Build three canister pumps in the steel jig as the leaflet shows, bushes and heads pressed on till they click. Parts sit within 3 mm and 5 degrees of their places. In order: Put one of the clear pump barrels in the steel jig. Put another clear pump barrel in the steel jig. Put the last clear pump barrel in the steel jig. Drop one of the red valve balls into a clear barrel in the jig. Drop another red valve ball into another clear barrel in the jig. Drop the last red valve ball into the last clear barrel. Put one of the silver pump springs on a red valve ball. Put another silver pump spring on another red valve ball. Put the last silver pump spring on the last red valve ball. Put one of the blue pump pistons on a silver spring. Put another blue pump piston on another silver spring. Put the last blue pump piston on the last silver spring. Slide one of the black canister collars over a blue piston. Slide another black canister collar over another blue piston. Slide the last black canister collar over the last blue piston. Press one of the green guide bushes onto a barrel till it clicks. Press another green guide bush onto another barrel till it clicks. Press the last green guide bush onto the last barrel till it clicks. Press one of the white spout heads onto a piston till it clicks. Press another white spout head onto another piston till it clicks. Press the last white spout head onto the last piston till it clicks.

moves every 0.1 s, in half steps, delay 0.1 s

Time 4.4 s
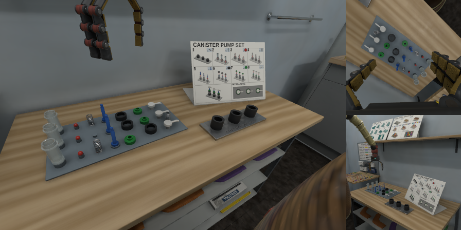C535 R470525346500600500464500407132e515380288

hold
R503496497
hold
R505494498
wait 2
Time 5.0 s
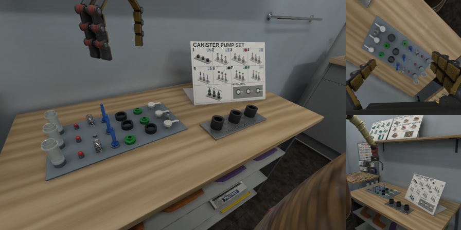C535 R470525346500600500464500407132e515379288

hold
R492504492500488500460
R479512484500476500460
R457524473500470500460
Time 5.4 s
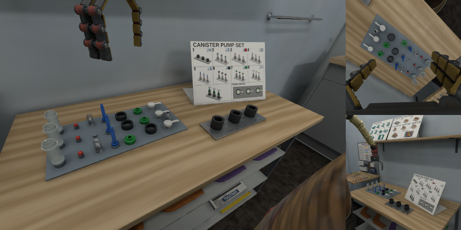C535 R467527344501600500474500403131e513380288

R439534465500470500500
R425544456499470502460
R422548455499470502460
R420546454501470503460
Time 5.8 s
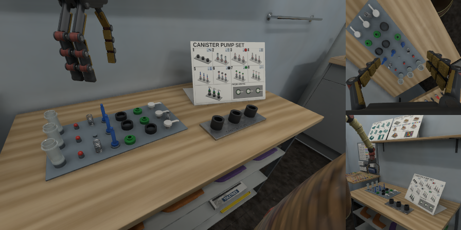C535 R453535337501600500494500400106e503387288

R420546454501470503460
R420546454501470503460
R420548454499470502460
R423552456499470502467
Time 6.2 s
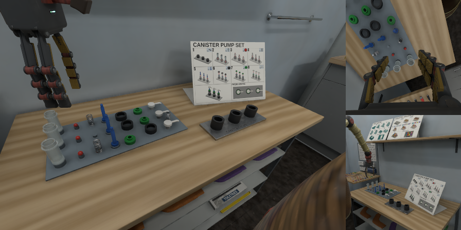C535 R436546327501600500516500401069e490396286

R431558459501470503500
R446568468501470503500
R466574478499470502500
R485560489499470502500
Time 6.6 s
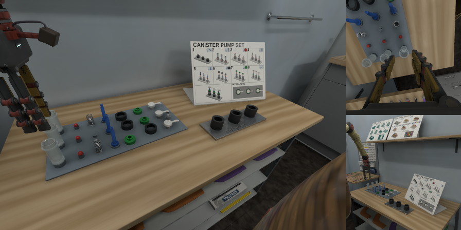C535 R423561320501600500537500407045e478408285

R496538498501472503500
R503514499501482503500
hold
hold
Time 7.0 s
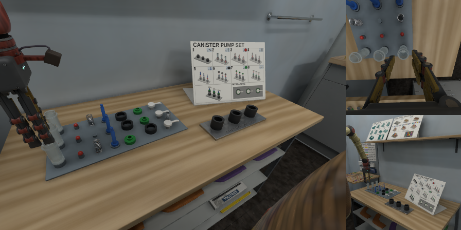C535 R423566320500600500549500413045e477412285

hold
R502510501
R504524502
R504532502
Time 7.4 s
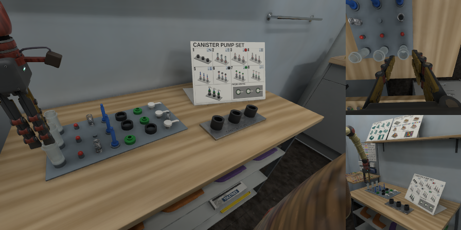C535 R423569320500600500549500413045e476414286

R502528501499500502500
R503516499
R503502499
hold
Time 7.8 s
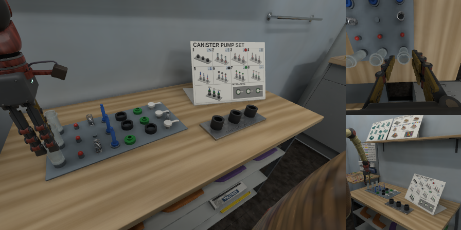C535 R423574320500600500549500413045e475418287

R503496497500500500481
R503496499
hold
hold
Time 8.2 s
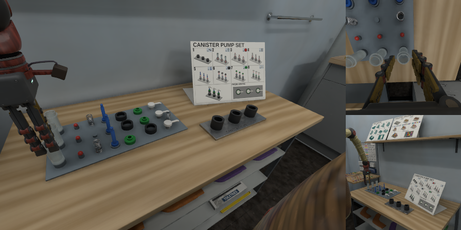C535 R423574320500600500549500413041e475418287

hold
hold
hold
hold
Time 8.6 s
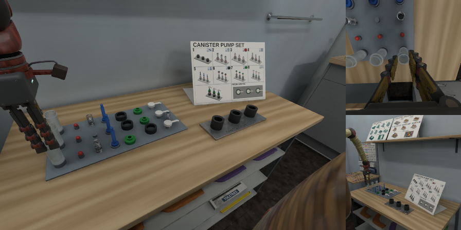C535 R423574320500600500549500413028e475418287

R503494499
R503484499
R503468499
R503444499
R507426499
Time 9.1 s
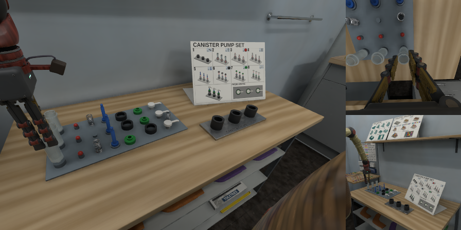C535 R423568320500600500549500413028e476413286

R521412503
R537408510
R564426524
R587454531
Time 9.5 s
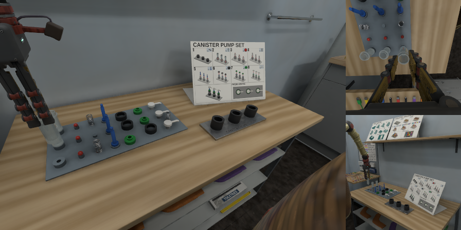C535 R432550324499600500549500413028e486400284

R601484538
R603498539
R606508538
R606508538
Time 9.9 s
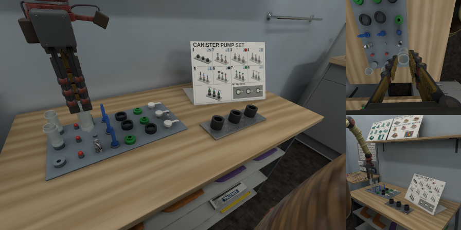C535 R453550332499600499549500413028e497395290

R606508538
R606506538
R606508538
R605506539
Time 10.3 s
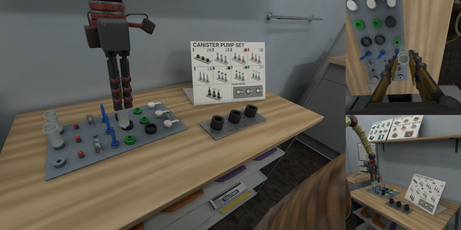C535 R472552340499600499549500413028e508393296

R605508539
R606508538
R606508538
R605506539
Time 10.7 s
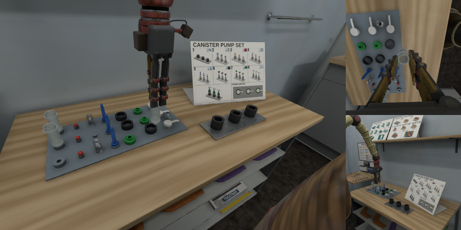C535 R494554348499600499549500413028e519393303

R605506539
R605508539
R605508539
R605508539
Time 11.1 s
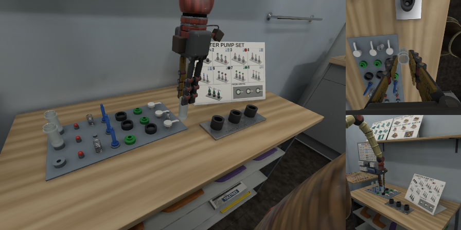C535 R518557358499600499549500413028e532394309

R605508539
R604508537
R600506537
R591506536
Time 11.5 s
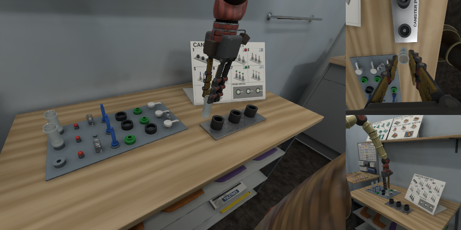C535 R537559365499600499549500413028e545397315

R569504526
R544502515
R519498506
hold
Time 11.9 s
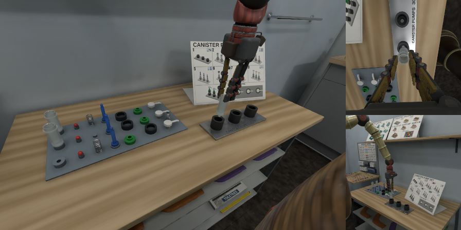C535 R548560369499600499549500413028e551399317

hold
hold
hold
hold
hold
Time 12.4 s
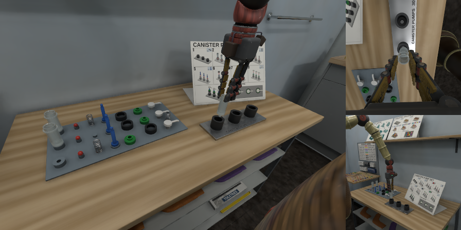C535 R547560370500600500549500413028e551399317

R499496497
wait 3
R499508497
R496518498
R496528498
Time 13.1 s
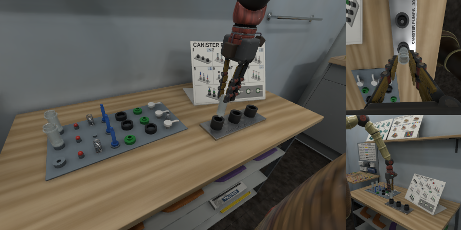C535 R547563369500600500549500413028e551401318

R498528499
R499532497
R499530497
R501526498
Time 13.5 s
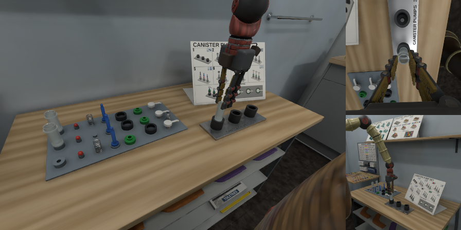C535 R546570370500600499549500413028e550406322

R501520498502500501516
hold
R499500497
hold
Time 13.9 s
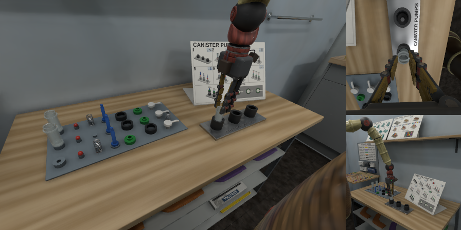C535 R546572370499600500549501413039e550408323

hold
hold
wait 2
R501484498
R495470496
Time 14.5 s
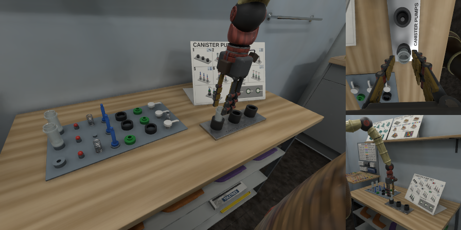C535 R546572369499600500549500413044e550408322

R471466492
R444476484
R416486478
R398494473
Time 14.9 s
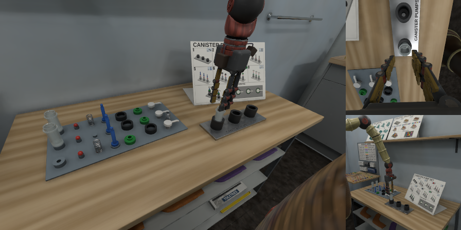C535 R539567367499600500549501413044e544403319

R390498472
R393498471500500500500
R394496473
R394496473
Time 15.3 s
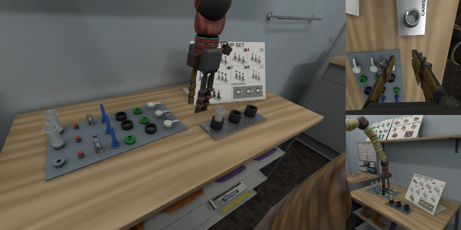C535 R516567362501600500549500413044e529403315

R394496473
R395496471
R396498472
R396496474
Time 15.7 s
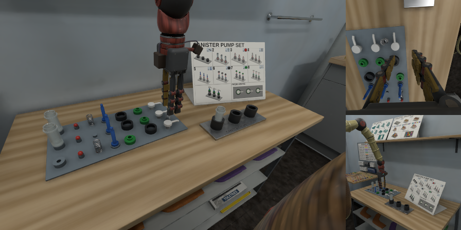C535 R491567355501600500549500413044e515405310

R396496474
R394496473
R394496473
R396496474
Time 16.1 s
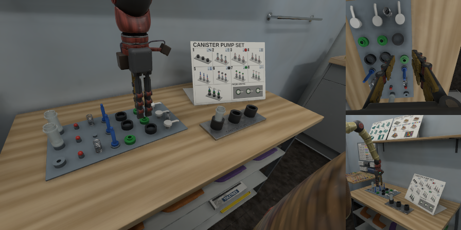C535 R468567350501600501549500413044e502407305

R396496472
R396494474
R396496474
R396496474
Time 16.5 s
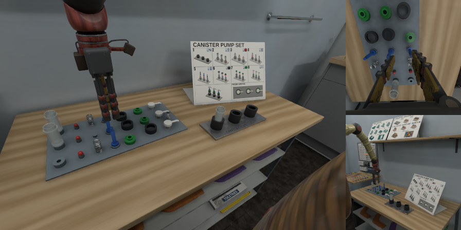C535 R448566345501600500549500413044e490412300

R396496472
R396496472
R402496475
R412496477
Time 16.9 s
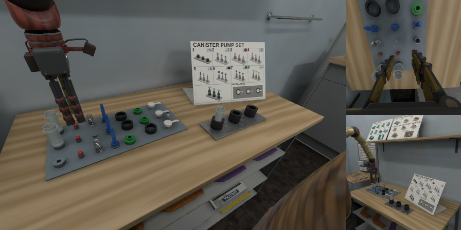C535 R426567339501600500549500413044e479418295

R434494482
R459494489
R483494495
R499496497
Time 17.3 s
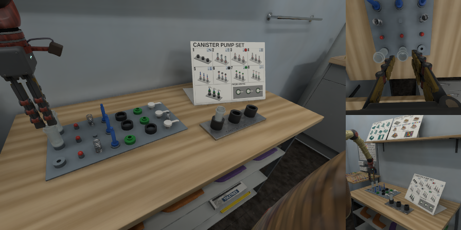C535 R413566336501600500549500413044e475422292

hold
hold
hold
hold
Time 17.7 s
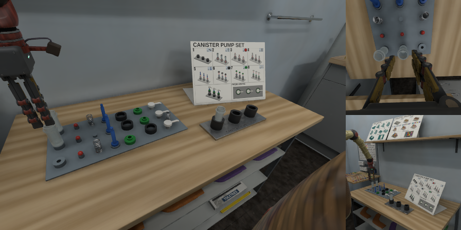C535 R413567336500600500549500413044e475422292

hold
R504496500
hold
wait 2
R503510499
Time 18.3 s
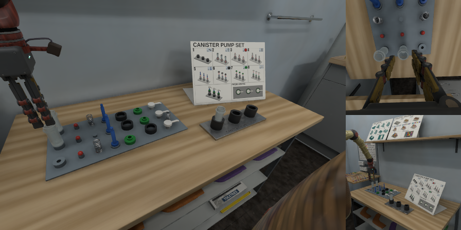C535 R413567336500600500549500413044e475422292

R503524499
R503532499
R500528500
R503516499
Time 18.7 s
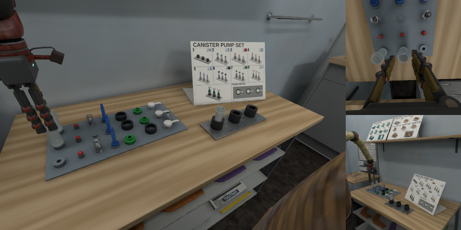C535 R413573336500600500549500413044e473427294

hold
hold
R503496497500500500482
hold
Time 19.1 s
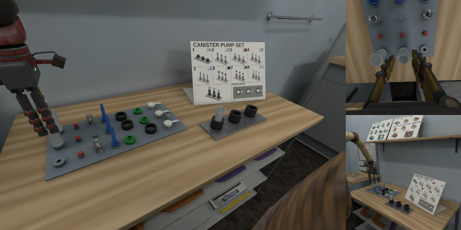C535 R413574336500600500549500413044e473427294

hold
Re490504507
hold
hold
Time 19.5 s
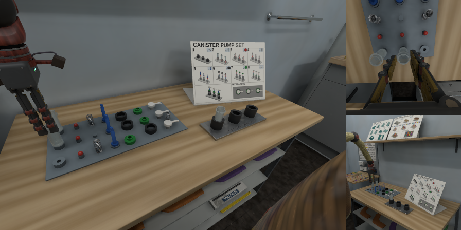C535 R413574336500600500549500413029e473427294

hold
hold
R503494499
R503482499
R503464499
